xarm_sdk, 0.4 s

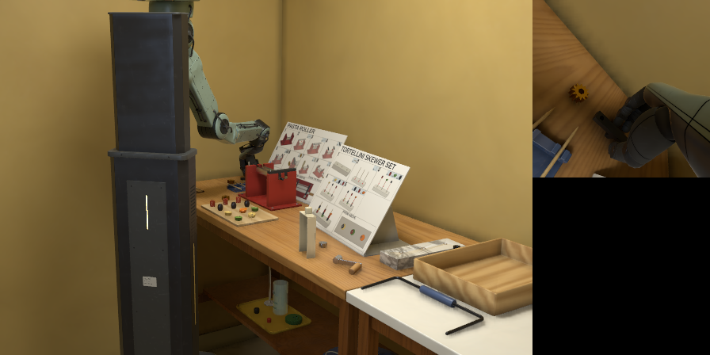R 733 -109 864, 17 -18 -97, 71 70 0, 28, tips 19 33 149, 31 79 150, 8 80 150, -13 49 80. Base. Camera -2002 -795 1523, 95 22 -23, 22 -97 1
arm.set_servo_cartesian([733.5, -108.6, 864.2, -179.8, 14.1, 134.8])
arm.set_gripper_position(206)
arm.move_thumb(19.4, 32.8, 148.6)
arm.move_index(30.9, 79.3, 149.8)
arm.move_middle(8.4, 80.1, 149.6)
arm.move_ring(-13.4, 48.8, 79.7)
base.move(0.0, 0.0, 0.0)

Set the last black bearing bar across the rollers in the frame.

arm.set_servo_cartesian([733.2, -108.6, 864.3, -179.8, 14.1, 134.8])
arm.set_gripper_position(130)
arm.move_thumb(19.4, 37.7, 148.7)
arm.move_index(30.9, 74.3, 149.8)
arm.move_middle(8.4, 75.1, 149.6)
arm.move_ring(-13.4, 48.8, 79.8)
base.move(-0.2, 0.0, 0.0)
